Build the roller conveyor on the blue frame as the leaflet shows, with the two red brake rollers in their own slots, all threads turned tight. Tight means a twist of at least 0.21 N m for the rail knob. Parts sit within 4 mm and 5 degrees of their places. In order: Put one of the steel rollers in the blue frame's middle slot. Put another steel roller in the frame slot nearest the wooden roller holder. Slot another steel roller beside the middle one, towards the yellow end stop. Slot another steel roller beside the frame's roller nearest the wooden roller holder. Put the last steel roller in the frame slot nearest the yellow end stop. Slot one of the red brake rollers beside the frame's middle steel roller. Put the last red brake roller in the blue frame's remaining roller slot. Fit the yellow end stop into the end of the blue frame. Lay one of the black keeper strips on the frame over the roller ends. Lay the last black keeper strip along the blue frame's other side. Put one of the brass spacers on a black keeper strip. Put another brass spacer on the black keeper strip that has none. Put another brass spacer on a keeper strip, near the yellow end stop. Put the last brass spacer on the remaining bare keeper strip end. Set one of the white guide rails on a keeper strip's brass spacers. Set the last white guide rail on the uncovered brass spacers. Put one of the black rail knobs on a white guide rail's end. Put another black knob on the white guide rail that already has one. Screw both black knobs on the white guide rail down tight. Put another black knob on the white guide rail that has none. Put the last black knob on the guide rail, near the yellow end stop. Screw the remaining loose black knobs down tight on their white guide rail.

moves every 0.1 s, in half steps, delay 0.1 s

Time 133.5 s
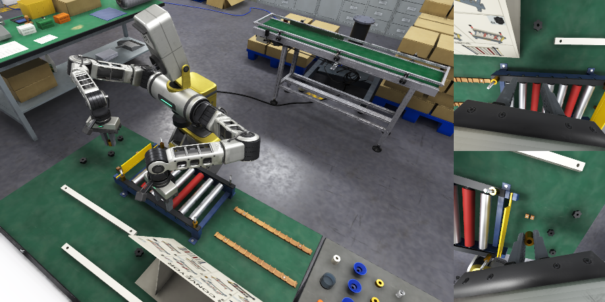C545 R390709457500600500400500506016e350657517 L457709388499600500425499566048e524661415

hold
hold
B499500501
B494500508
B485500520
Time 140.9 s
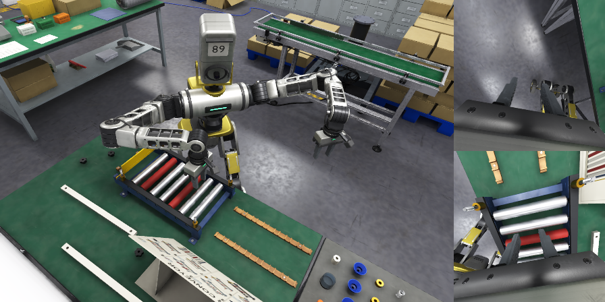C545 R481716416500600500448500415037e412665427 L607709455500600500406500466048e615661526

R388520460500498500500
R388518458500498502500e421526550
R388518460500498502500e431522552
R388520458
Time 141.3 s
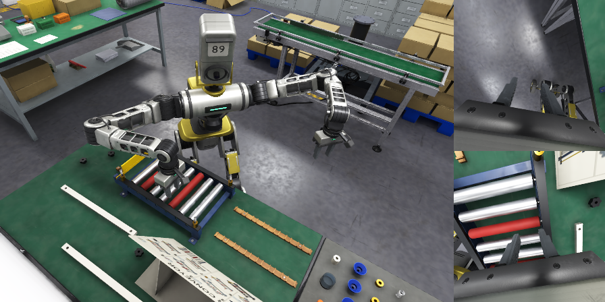C545 R457720408500600500449500414037e393673437 L607709455500600500406500466048e615661526

R391522455500498500500
R394528453
R394530451
R397536448
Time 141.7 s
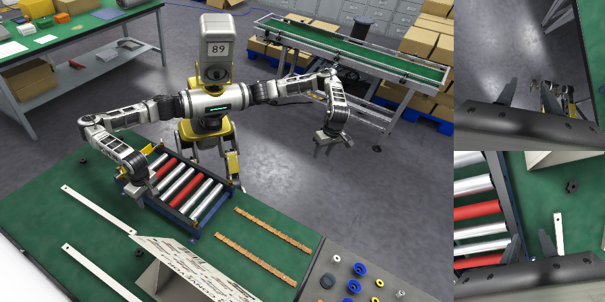C545 R430726397501600500450501413037e381680449 L607709455500600500406500466048e615661526

R403540449
R423544460
R445542471
R473528484
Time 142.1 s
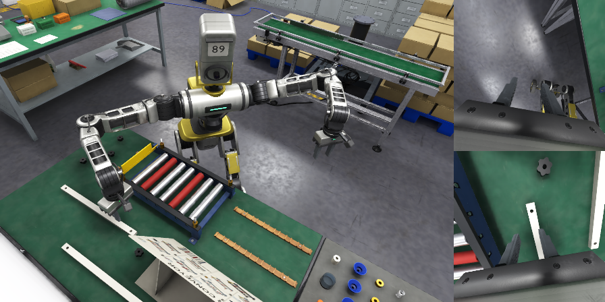C545 R414734390500600501450501413037e378682452 L607709455500600500406500466048e615661526

R491510494
hold
hold
hold
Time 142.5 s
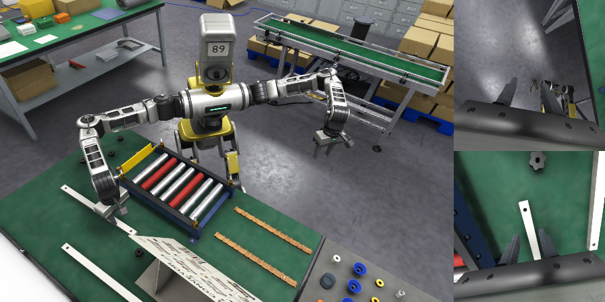C545 R412737388500600500450500413037e378683452 L607709455500600500406500466048e615661526

hold
R502500500
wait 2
R486536507500500502500
R474572515
R478576514
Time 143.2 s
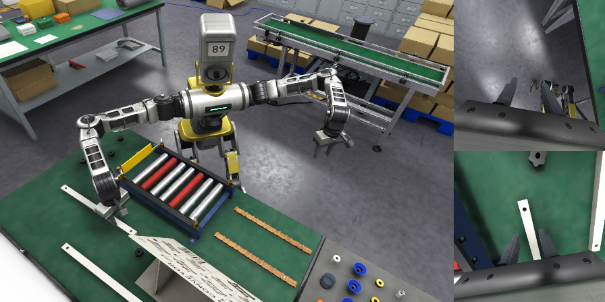C545 R410744390499600500450500413037e377684454 L607709455500600500406500466048e615661526

R491556504
R500532500
R500514500
hold
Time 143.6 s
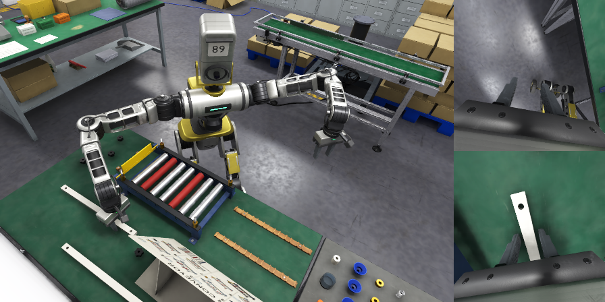C545 R409752390499600500450500413037e377686454 L607709455500600500406500466048e615661526

hold
R500498500500500500462
hold
hold
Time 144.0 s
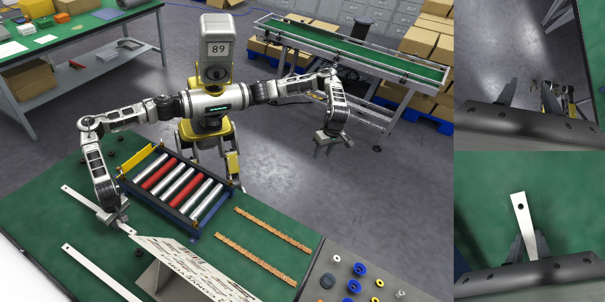C545 R409752390499600500450499413021e377686454 L607709455500600500406500466048e615661526

R500500500
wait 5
R498500500
hold
hold
hold
R502468502
R505434503
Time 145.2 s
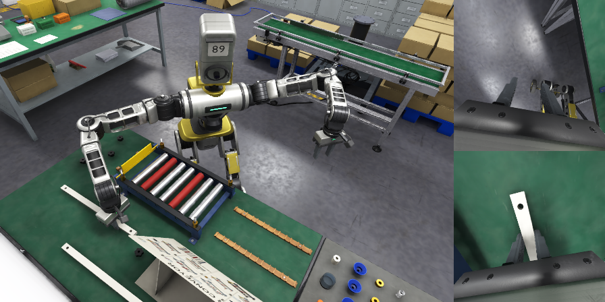C545 R408752390499600500450500413021e377686454 L607709455500600500406500466048e615661526

R518414504
R533414508
R551412510e514476485
R566412515e517468477
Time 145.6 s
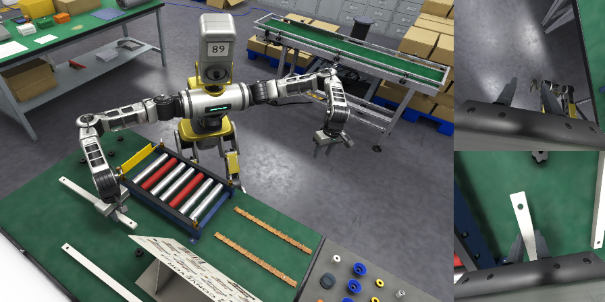C545 R413734392500600499450499413021e377682453 L607709455500600500406500466048e615661526

R581416520e526470467
R591426525502502500500e531470464
R598438530
R600448537
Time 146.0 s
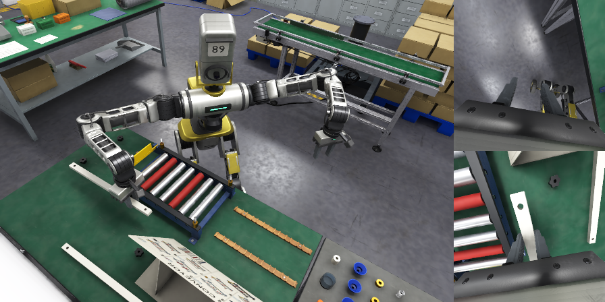C545 R431717396499600500449499414021e384676446 L607709455500600500406500466048e615661526

R605464544500500500500
R605476551500502500500
R606488557
R608496559e555470463
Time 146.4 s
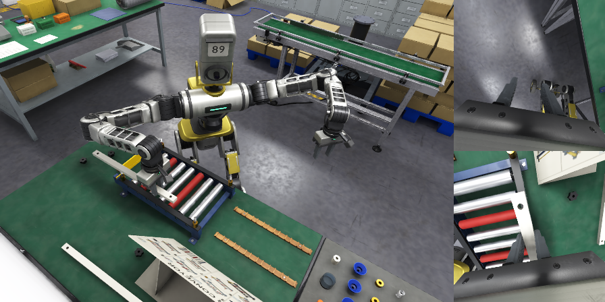C545 R454710406499600499448499415021e393670438 L607709455500600500406500466048e615661526

R608500559502500498500e566468462
R608500557e576468462
R608500557500502500500
R608498555500502500500
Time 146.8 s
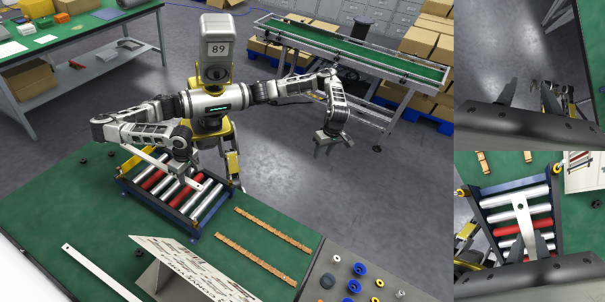C545 R474709416499600500447500415021e404665431 L607709455500600500406500466048e615661526

R603500550
R591504543
R563510531
R533514516
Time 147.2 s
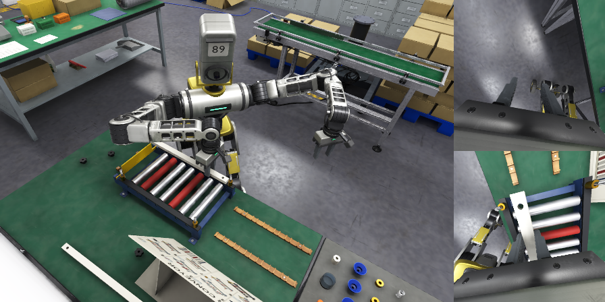C545 R495710427499600499447499415021e424660425 L607709455500600500406500466048e615661526

R513510505
hold
R500500500
hold
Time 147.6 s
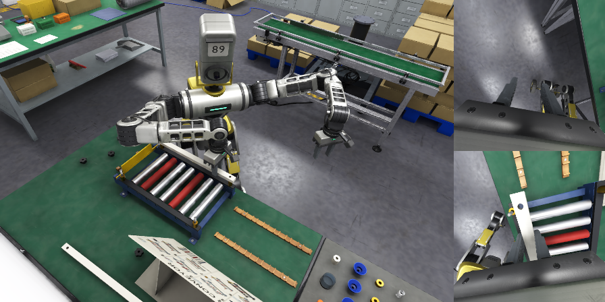C545 R500712429500600500447500415021e428660424 L607709455500600500406500466048e615661526

hold
hold
R503502533503500505500
R506508563506498510500e526484502
R505514548
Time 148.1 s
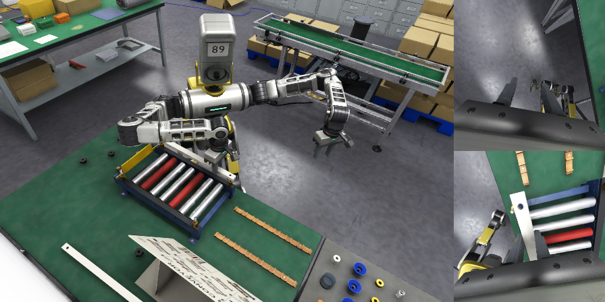C545 R501712436497600501447500415021e431659424 L607709455500600500406500466048e615661526

R502516517
R500514502
R500512500
R500510500
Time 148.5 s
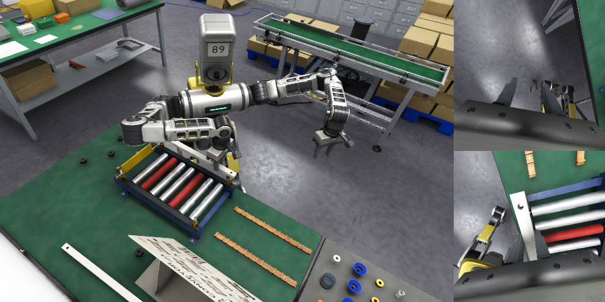C545 R501716438496600502447500415021e432659424 L607709455500600500406500466048e615661526

R500508500
R500510500
R500510500
hold
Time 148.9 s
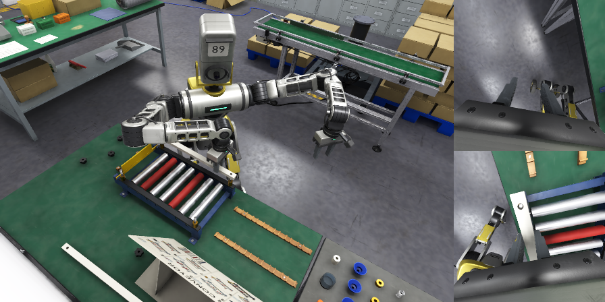C545 R501718438496600502448500415021e432660424 L607709455500600500406500466048e615661526

hold
hold
R498502500500500498500
R500502500499500496500
R500502500498502498500
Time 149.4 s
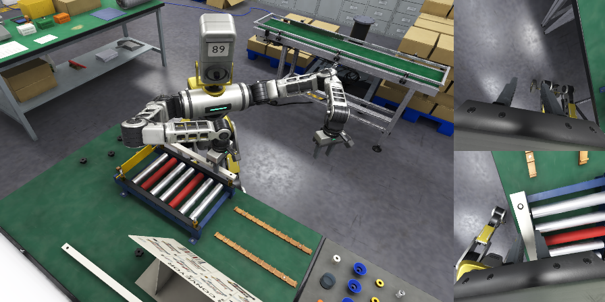C545 R501718438498600502448500415021e431661424 L607709455500600500406500466048e615661526

R500500500498502500500
R500500500
hold
R500500500500502498500
R502500502500504498500
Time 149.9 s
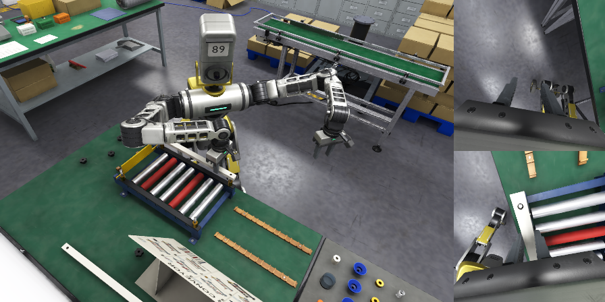C545 R501718438498600501447500415021e431661424 L607709455500600500406500466048e615661526

hold
R500500500
R500506500498502500500
R500512500
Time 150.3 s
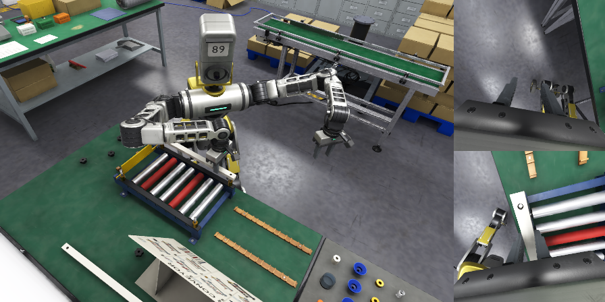C545 R501719438499600501446500416021e431661424 L607709455500600500406500466048e615661526

hold
hold
hold
R500512500
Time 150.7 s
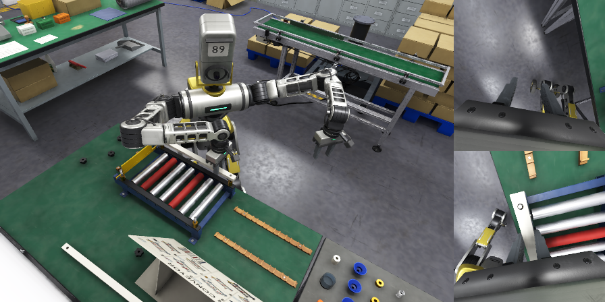C545 R501720438499600500446500416021e431661424 L607709455500600500406500466048e615661526

R498524500
R498526500
R500520500
R500512500
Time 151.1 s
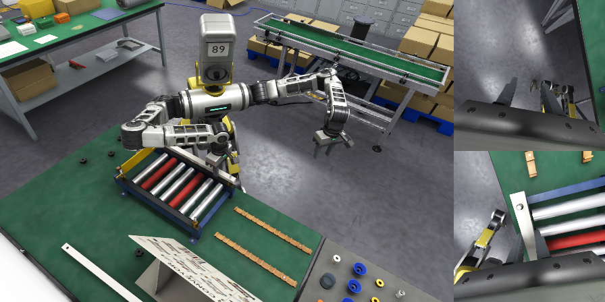C545 R501724438499600500446500416021e431664423 L607709455500600500406500466048e615661526

hold
hold
R500500500500500500517
hold
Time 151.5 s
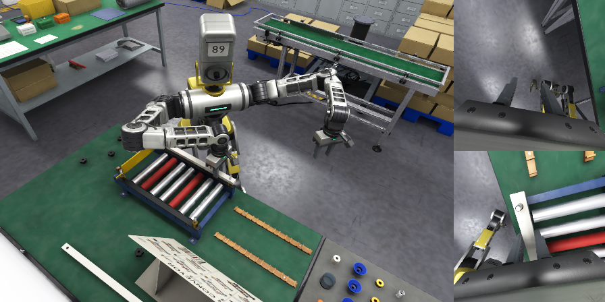C545 R501725438499600500446500416023e431664423 L607709455500600500406500466048e615661526

hold
hold
R493486494500504500494
R479458485500512500500
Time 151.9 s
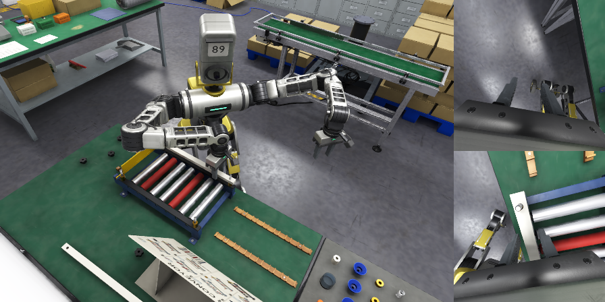C545 R501725438499600500446500416038e431664423 L607709455500600500406500466048e615661526

R452452469500526498500
R418472445500544500500
R384494414499562504500
R388510423502570500500e389518538 L495498495
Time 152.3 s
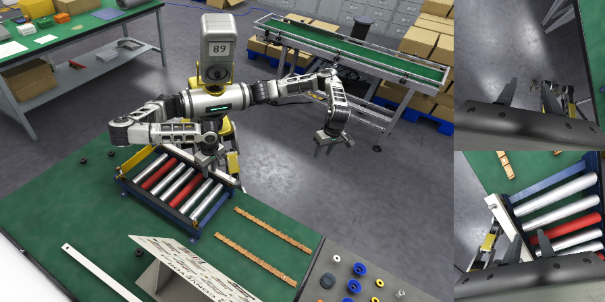C545 R489718430501600501428501431032e420663426 L607709455500600500406500466048e615661526

R399512432500578500500 L502502502
R399514430498584500500
R396516427498588498500 L500500500
R397516428498592498500
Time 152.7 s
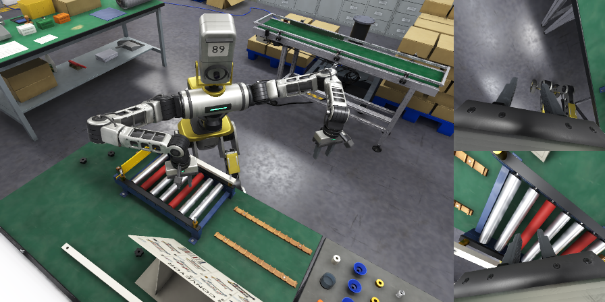C545 R464721413504600500400504491032e394670437 L607709455500600500406500467048e615661526

R399516428500596498500
R400516426498598500500
R398516426498598500500
R398514426498598500500e473514527
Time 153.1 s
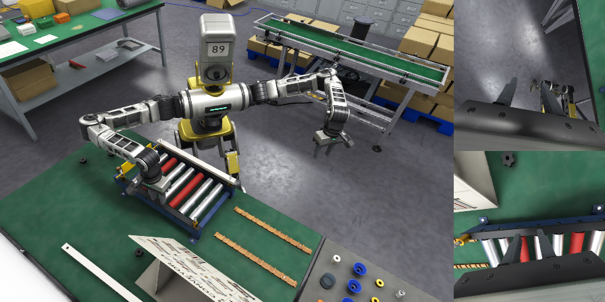C545 R442725398504600497419505559032e384676445 L607709455500600500406500466048e615661526

R397514428496598499500e481506522
R397514428496596499500 L500500500
R397514428496590499500
R397516430496586501500
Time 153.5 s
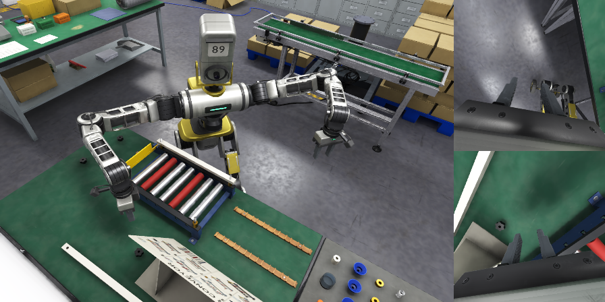C545 R420728383502600493477507597032e381677448 L607709455500600500406500466048e615661526

R397514431496582501500
R394514433496574501500
R394514433498566502500
R394518435498558502500
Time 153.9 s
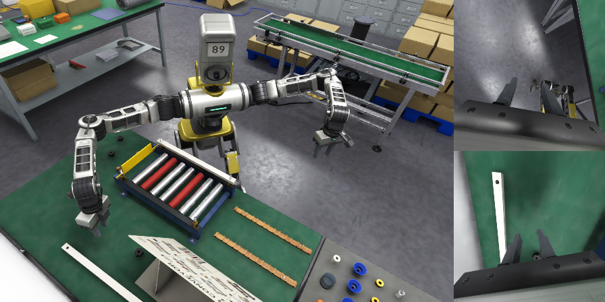C545 R399731370498600491527509596032e383678446 L607709455500600500406500466048e615661526

R407522442498540502500
R424526454497520503500
R454522467
R481512483
